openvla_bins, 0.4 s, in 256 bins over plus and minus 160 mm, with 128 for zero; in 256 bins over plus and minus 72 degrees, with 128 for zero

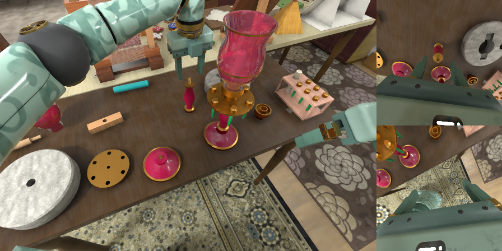R 272 23 345, -5 30 95, 99 -11 9, 110. L 5 -160 546, 1 60 80, 92 -32 23, 55. Base. Camera 506, 0 -60 -80

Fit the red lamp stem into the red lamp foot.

128 128 128 128 128 128 255 127 145 149 128 128 128 128 128 128 128
